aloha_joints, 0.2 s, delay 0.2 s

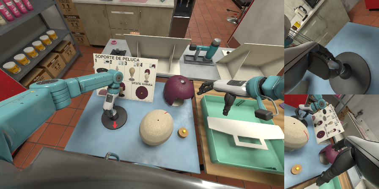R joints 41 64 -39 129 69 -68 9, 400 -217 326, 0 0 -100, 71 70 0, 96, tips 15 -12 123, 21 106 124, 4 106 125. L joints 59 25 -82 56 83 -100 -153, 404 252 90, 1 1 -100, 100 -9 1, 29, tips 16 -25 124, 22 -69 125, 4 -69 126. Torso joints 404. Base. Head 10 54. Camera 111 12 711, 58 10 -81, 17 -98 0
[1.025, 0.437, -1.425, 0.976, 1.451, -1.744, -2.678, 0.30, 0.016, -0.025, 0.124, 0.022, -0.069, 0.125, 0.004, -0.069, 0.126, 0.721, 1.109, -0.676, 2.252, 1.202, -1.183, 0.163, 1.00, 0.015, -0.012, 0.123, 0.021, 0.106, 0.124, 0.004, 0.106, 0.125, 0.404, 0.000, 0.000, 0.000, 0.176, 0.941]

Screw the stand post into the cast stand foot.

[0.899, 0.619, -1.209, 1.067, 1.679, -1.499, -2.089, 0.30, 0.016, -0.025, 0.124, 0.022, -0.068, 0.125, 0.004, -0.069, 0.126, 0.722, 1.109, -0.675, 2.253, 1.203, -1.184, 0.163, 1.00, 0.015, -0.012, 0.123, 0.021, 0.106, 0.124, 0.004, 0.106, 0.125, 0.404, 0.000, 0.000, 0.000, 0.176, 0.941]
